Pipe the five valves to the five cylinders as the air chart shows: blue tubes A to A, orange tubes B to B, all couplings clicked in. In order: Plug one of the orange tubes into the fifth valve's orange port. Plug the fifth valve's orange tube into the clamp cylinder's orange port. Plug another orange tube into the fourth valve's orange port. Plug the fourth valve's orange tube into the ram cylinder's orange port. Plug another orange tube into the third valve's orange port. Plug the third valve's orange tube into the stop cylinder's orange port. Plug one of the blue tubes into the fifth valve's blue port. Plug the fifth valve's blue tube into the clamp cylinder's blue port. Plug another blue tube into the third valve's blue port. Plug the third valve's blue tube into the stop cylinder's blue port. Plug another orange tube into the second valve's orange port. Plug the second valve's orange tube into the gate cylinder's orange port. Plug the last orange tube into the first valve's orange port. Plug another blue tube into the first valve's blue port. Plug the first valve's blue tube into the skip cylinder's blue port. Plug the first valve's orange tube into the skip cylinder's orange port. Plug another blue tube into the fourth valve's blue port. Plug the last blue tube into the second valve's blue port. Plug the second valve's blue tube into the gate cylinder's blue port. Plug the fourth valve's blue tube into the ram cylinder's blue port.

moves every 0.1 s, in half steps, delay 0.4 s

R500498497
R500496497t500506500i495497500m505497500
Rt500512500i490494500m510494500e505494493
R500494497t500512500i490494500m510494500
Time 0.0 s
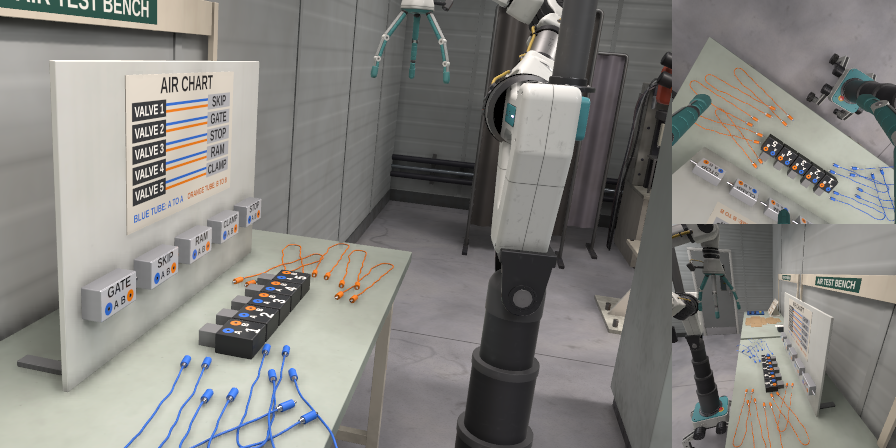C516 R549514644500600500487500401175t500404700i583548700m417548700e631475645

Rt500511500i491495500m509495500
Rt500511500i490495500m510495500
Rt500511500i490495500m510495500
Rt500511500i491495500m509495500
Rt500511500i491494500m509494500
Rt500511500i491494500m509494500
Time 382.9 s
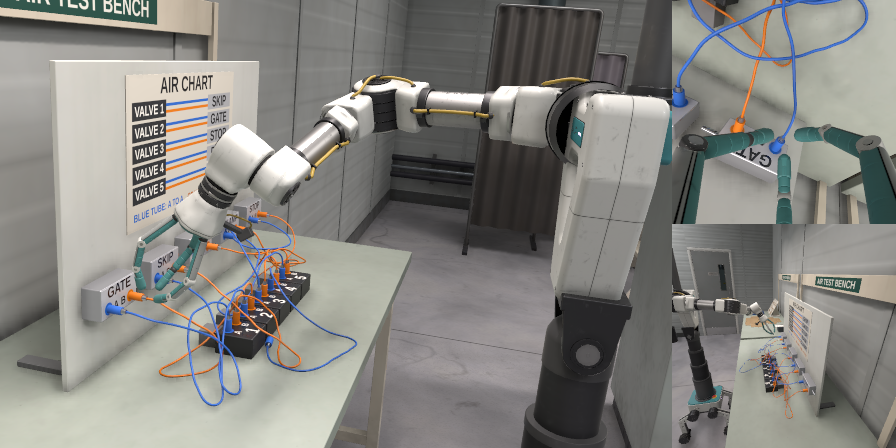C516 R435606508450586511474498404027t500480700i517510699m483510700e527526568

R630506554498492476500
R629518558498492476500e578496573
R627528560498492476500e581498570
R623536561498494476500e582502569
R620544561498494476500
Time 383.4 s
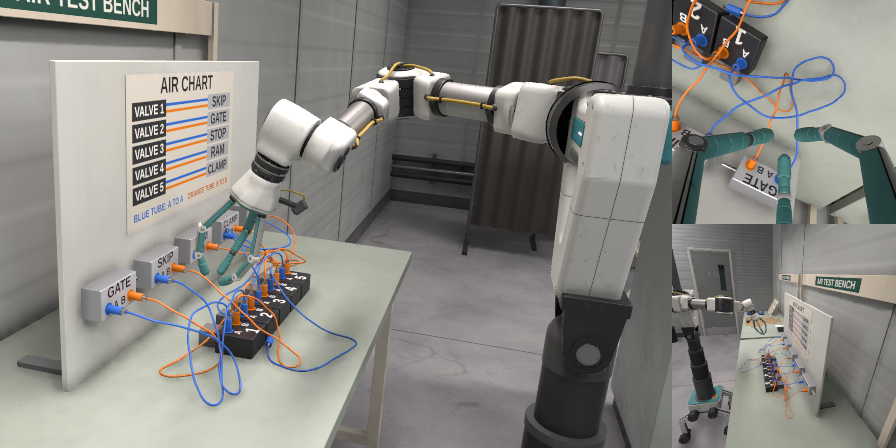C516 R461601517462592508478499403027t500480700i517510699m483510700e539520584

R616552562498494476500
R613560561496492477500
R610568561496492477500
R603574559496492477500
R592580553499492477500
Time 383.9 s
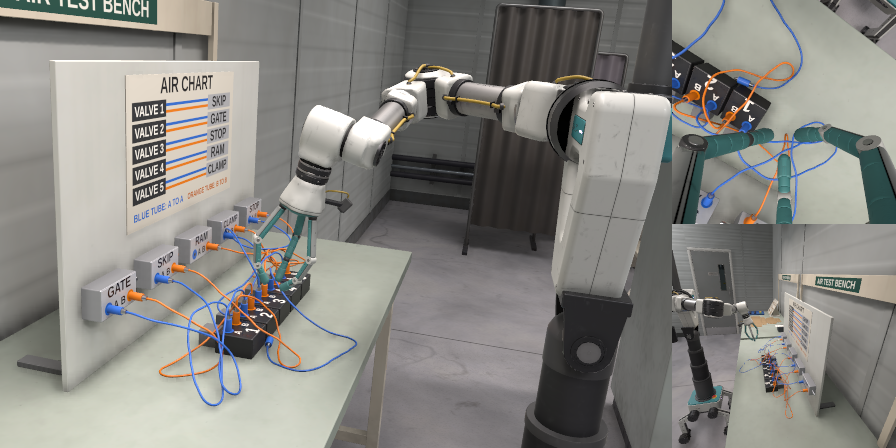C516 R486608529476597505482500402027t500480700i517510699m483510700e554520598

R575582544497494479500
R553580531499494480500e525524510
R534570521499496483500e508518503
R519550510
hold
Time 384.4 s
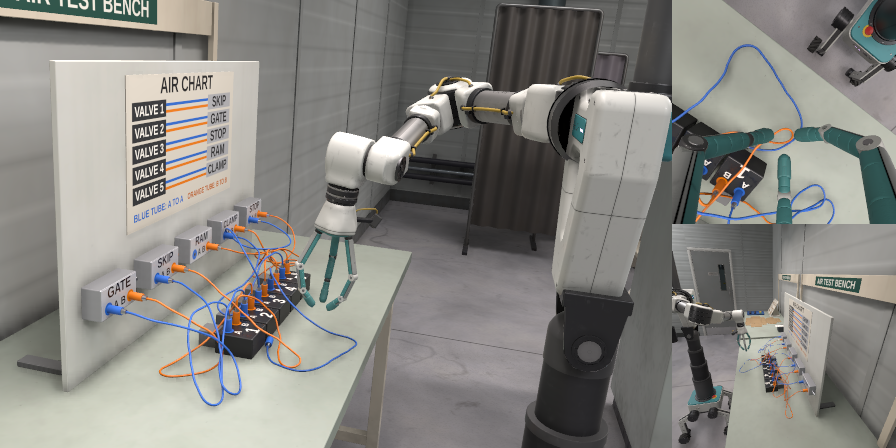C516 R507622541491600501488500401027t500480700i517510699m483510700e570525607

hold
R503500497
hold
hold
R489510481500506500500t500503499i497499499m503498499
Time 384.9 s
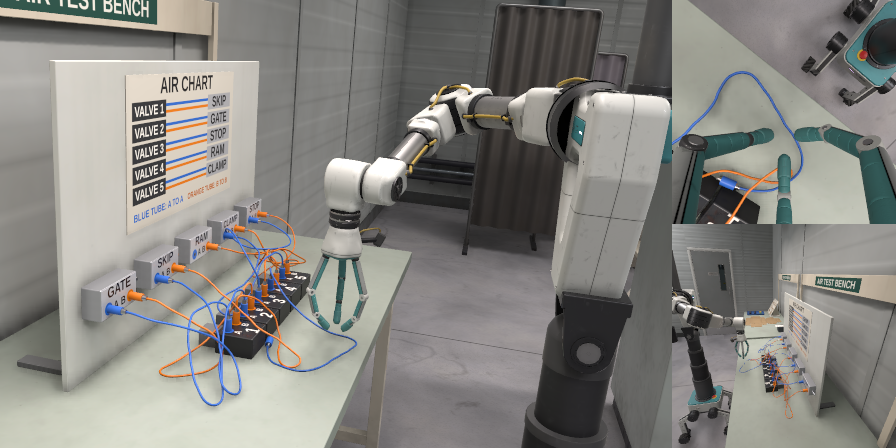C516 R513634545500600500490500400027t500480700i517510699m483510700e572529607

R475526464500512500500t500511497i487493496m513492496
R462544449500516500500t500503499i497498499m503498499
R459558446500518500500t500510497i488493496m512493496
R465564456500520500500t500495502i506503503m493504503
R477566467500520500500
R489558481m491505503e480532483
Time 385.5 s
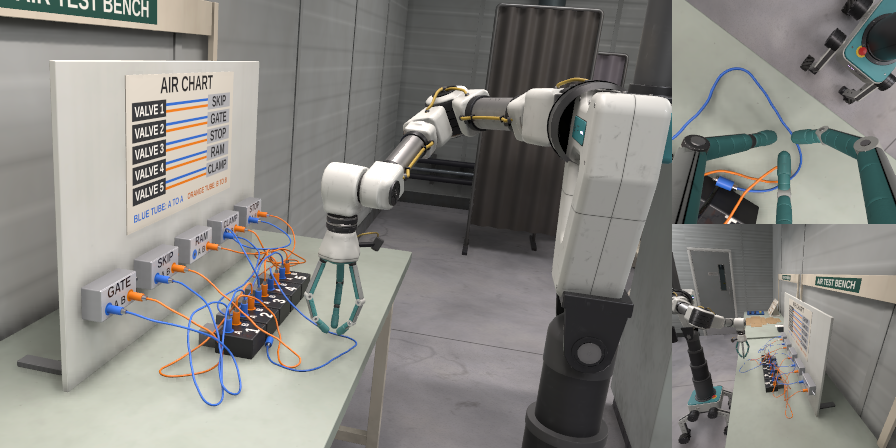C516 R511636542500600500487500401011t500487698i510506697m491505697e569530606

R497546490e488520489
R500528494t500499500e497510497
hold
hold
hold
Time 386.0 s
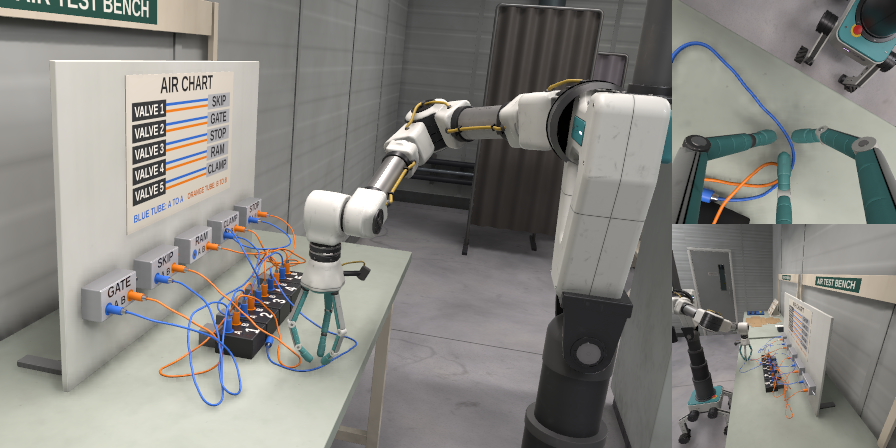C516 R506648535501600500475500403021t500483700i514508700m485509700e559538599

hold
Rt500505500i495497500m504497500
hold
Rt500505500m504498500
Rt500505500i495497500m505498500
Rt500505500i495497500m505498500
Rt500505500m504497500
